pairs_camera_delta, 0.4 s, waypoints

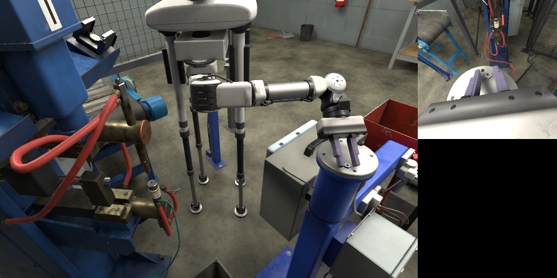R 367 61 631, 5 95 -31, -100 7 3, 28. Camera 1542, -7 -78 -62

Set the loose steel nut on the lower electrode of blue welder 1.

position x=+0 y=+0 z=+0 grip=-28
